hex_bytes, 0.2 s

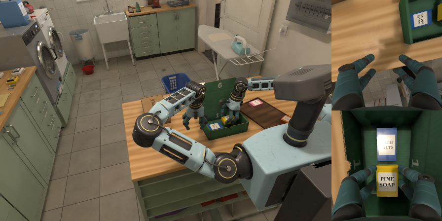R 293 803 914, -24 97 -6, -24 0 97, 43, tips 18 -28 131, 19 31 131, -19 30 131, -19 -29 131. L 89 704 769, 0 99 10, 100 0 -2, 50, tips 19 33 131, 19 -34 131, -19 -34 131, -19 32 131. Base. Camera 1756, -5 62 79, 100 8 0

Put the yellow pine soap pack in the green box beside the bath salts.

7CF7F98C9800800800C018008008008008008008008008008008008008048018028008008008B5800800800800800800800800800800800800800800800
